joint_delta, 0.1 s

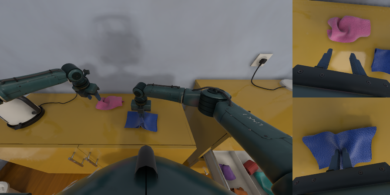R joints 74 4 -93 68 77 -80 69, 489 28 288, 0 0 -100, -6 -100 0, 9. L joints 87 56 -94 93 79 -71 29, 544 314 390, 26 0 -97, -16 -99 -4, 50. Torso joints 427. Base. Head 0 43. Camera 112 0 797, 73 0 -68, 0 -100 0

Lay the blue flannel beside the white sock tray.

R523508518525513470510496 E500500
